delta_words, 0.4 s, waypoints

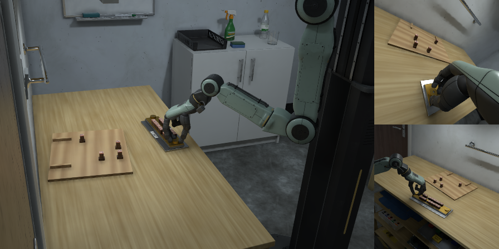R -11 733 1398, 0 100 0, -95 0 32, 16, tips 19 37 149, 31 77 150, 8 69 148, -13 52 67. Base. Camera 774, 2 43 90, 100 -4 0

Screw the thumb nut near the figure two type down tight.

R right 0 tipaway 0 open 18t500491500i500507500m500515501r500498506 B500500500
